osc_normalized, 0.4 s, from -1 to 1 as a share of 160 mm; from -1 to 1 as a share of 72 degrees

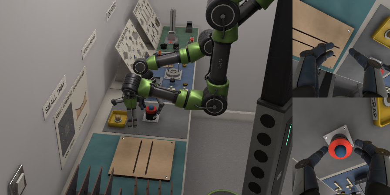R 470 140 56, 6 2 -100, 98 18 6, 67, tips 0 -43 145, 12 41 146, -12 41 146. L 419 351 117, -5 4 -100, 75 -65 -7, 37, tips 0 28 146, 12 -26 146, -12 -27 147. Base. Camera -560 1462 1170, 53 -66 -53, -78 -63 0

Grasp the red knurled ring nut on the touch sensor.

[0.003, 0.000, -0.002, 0.007, 0.001, 0.701, -0.07, 0.000, 0.000, 0.000, 0.000, 0.000, 0.000, 0.000, 0.000, 0.000, 0.001, 0.002, -0.001, 0.000, 0.000, 0.000, 0.41, 0.000, 0.000, 0.000, 0.000, 0.000, 0.000, 0.000, 0.000, 0.000, 0.000, 0.000, 0.000]
